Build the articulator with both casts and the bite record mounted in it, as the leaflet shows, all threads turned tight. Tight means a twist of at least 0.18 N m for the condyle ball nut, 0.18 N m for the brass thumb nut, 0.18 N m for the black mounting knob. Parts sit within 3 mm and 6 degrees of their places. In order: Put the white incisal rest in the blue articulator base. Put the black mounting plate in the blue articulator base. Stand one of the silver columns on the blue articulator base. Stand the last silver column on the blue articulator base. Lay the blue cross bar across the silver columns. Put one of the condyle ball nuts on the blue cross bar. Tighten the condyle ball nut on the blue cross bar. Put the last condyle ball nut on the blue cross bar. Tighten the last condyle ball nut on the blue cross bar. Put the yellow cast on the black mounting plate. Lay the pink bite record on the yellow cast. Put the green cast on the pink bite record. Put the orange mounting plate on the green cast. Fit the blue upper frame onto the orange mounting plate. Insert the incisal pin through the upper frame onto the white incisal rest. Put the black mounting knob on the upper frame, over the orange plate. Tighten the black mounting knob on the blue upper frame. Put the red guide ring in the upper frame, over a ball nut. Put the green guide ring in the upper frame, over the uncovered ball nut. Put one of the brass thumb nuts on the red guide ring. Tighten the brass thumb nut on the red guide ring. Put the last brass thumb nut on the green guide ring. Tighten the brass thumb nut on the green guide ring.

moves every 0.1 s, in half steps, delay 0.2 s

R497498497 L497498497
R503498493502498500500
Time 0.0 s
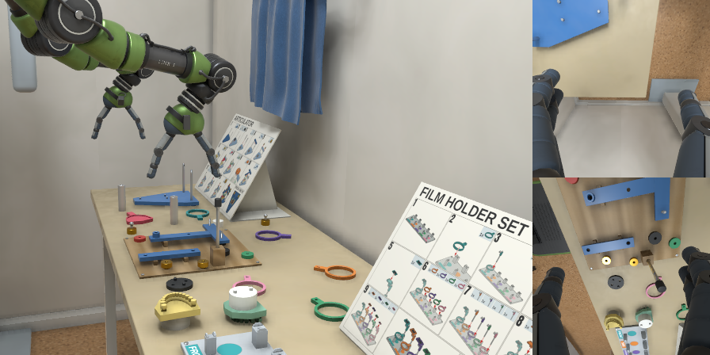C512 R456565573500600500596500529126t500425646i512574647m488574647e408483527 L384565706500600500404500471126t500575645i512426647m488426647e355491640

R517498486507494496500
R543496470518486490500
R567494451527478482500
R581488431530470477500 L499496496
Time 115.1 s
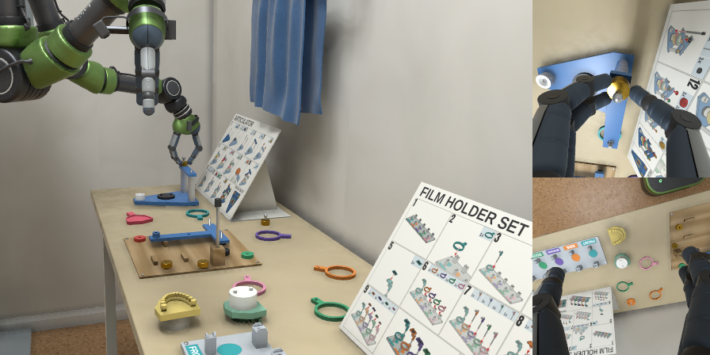C512 R453518491499600500478499598126t500425646i512574647m488574647e382511529 L435586716496600498591505541019t500518646i512481647m488482647e361507652

L500498500500532500500t500479490i500519493m500518493
L502500498500572500500t500480491
L501502496500604500500
L501502494500618500500
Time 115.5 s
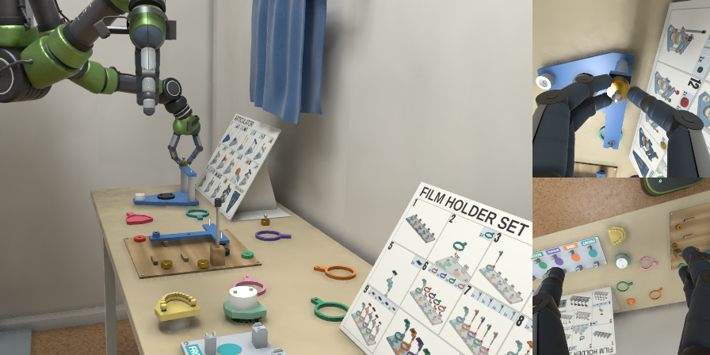C512 R453518491499600500478499598126t500425646i512574647m488574647e382511529 L435587716495600498593505536015t500515643i512482645m488483645e361506653

L499502494500624498500
L499500494498626498500
L497500495498626498500
L497500495498626498500
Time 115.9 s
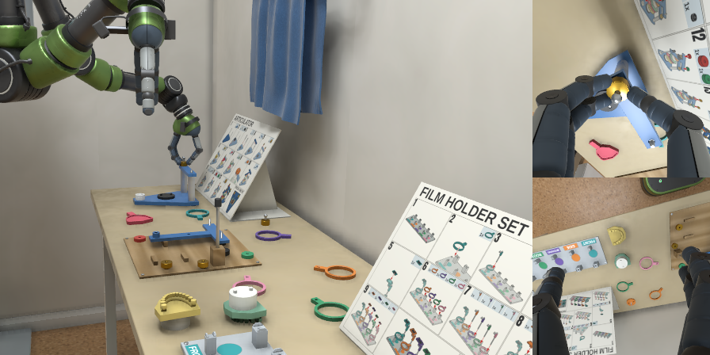C512 R453518491499600501478499598126t500425646i512574647m488574647e382511529 L435587715494600502595506470015t500515643i512482646m488483645e365504659

L495500495498626500500
L495500495498624500500
L495500497496624501500
L493500497497624503500
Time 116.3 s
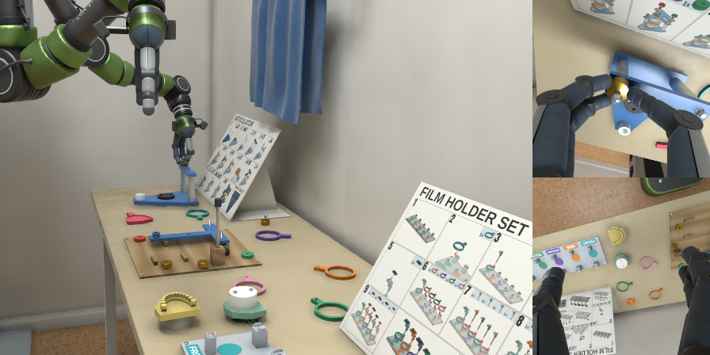C512 R453518491499600500478499598126t500425646i512574647m488574647e382511529 L434587715498600506547506412015t500515643i512482646m488483645e373498668

L493500497498614502500
L496500499498598502500
L496500499498584502500
L496500499498578502500
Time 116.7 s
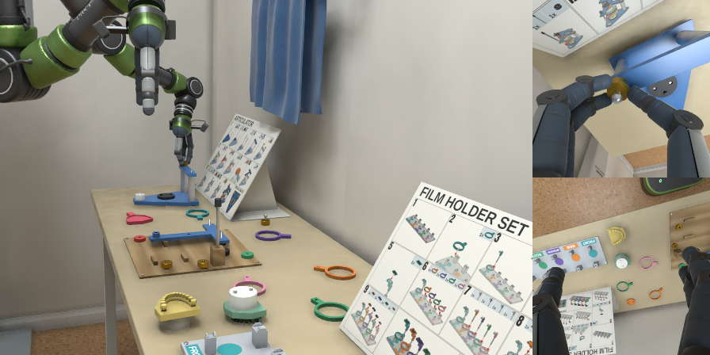C512 R453518491499600500478499598126t500425646i512574647m488574647e382511529 L434587715502600505475506403015t500515643i512482646m488484645e383489675

L496500499500576500500
L496500499500576500500
L496500499500576502500
L496500499500576502500
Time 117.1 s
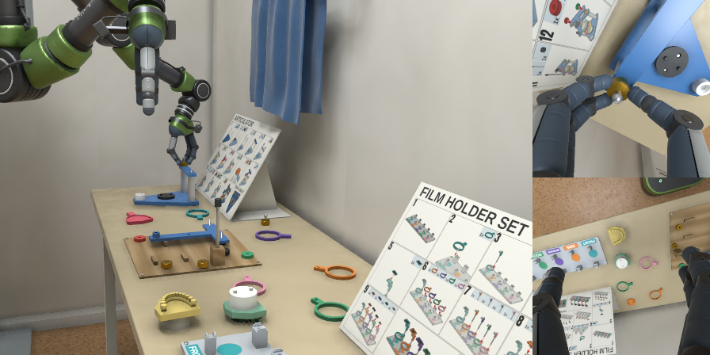C512 R453518491499600500478499598126t500425646i512574647m488574647e382511529 L433587715504600504432505427015t500515643i512482646m488484645e389484677

L496500499500576502500
L496500499500576502500
L496500499500576502500
L498500498500576500500
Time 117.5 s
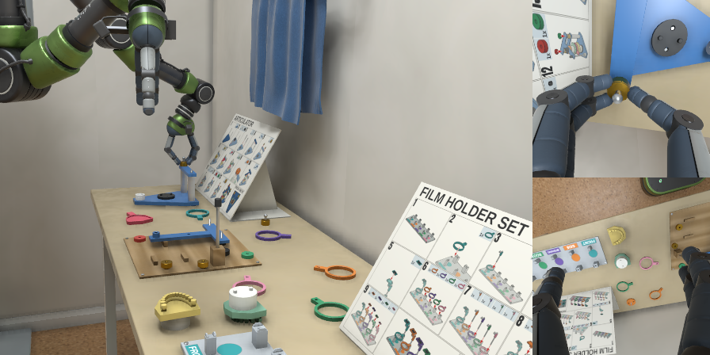C512 R453518491499600500478499598126t500425646i512574647m488574647e382511529 L433587716505600502406505466015t500515643i512482646m488484645e389486673

L498500498500558500500t500481492i500520492
L498500498502534502500
L497500497502514502500
hold
